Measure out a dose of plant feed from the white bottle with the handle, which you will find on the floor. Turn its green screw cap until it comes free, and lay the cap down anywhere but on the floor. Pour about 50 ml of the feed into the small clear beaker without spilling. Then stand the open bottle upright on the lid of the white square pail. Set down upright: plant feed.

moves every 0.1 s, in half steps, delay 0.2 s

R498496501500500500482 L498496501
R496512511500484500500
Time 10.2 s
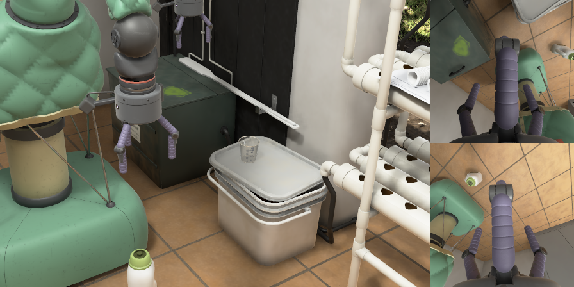C529 R465643492500600500554500416102e442504525 L480651679500600500554500416102e430519691

R494538525500458500500
R489568543500430500500
R488588554499408498500
R485598562499394498500
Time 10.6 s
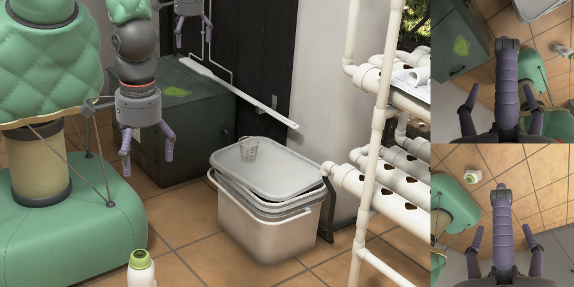C529 R464649496500600500570500428083e444508524 L480651679500600500554500416102e430519691

R484604565499386498500
R483606567500384500500
R485608568500382500500
R485608568499384498500
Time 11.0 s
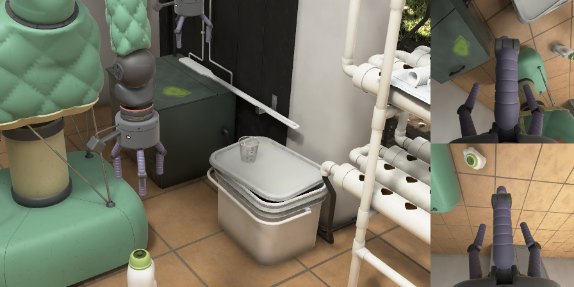C529 R462669508500600500600500494084e449520520 L480651679500600500554500416102e430519691

R484608567499384498500
R483608569499384498500
R483608567500384500500
R482608570500384500500
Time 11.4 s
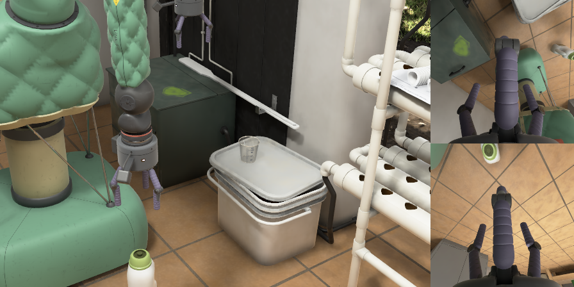C529 R460686518500600500585500553084e449539526 L480651679500600500554500416102e430519691

R483608569500382500500
R483606567499382498500
R483606567499384498500
R484602565499390498500e484606551
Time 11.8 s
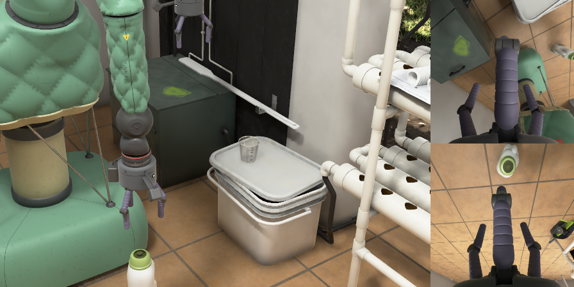C529 R457706530499600500531500595084e446558534 L480651679500600500554500416102e430519691

R486596560499396498500e491598542
R490582551499410498500e497584532
R491566542499426498500e500572524
R496544528499448498500e499548518
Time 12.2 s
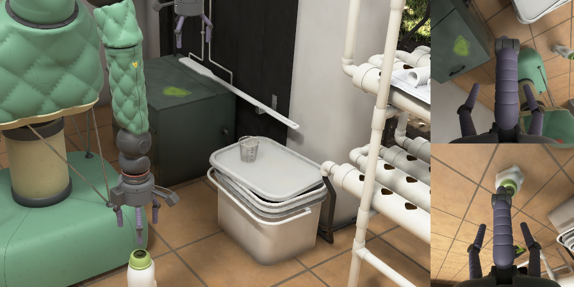C529 R455723540499600500469499595084e444576542 L480651679500600500554500416102e430519691

R497522517e503528507
Re500512504
hold
hold
